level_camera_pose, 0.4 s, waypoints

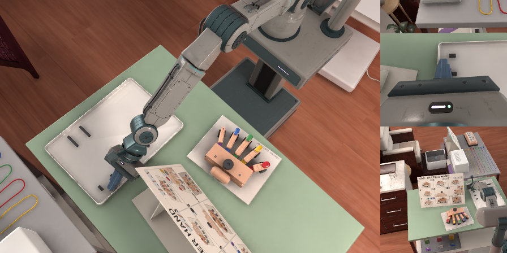R -174 1031 248, -45 70 -55, -78 0 63, 0. Base. Camera 1904, 6 91 40, 100 -7 0
R457758312455570445422500563000 B500500500

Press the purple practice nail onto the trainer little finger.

R459758313455570445422500563000
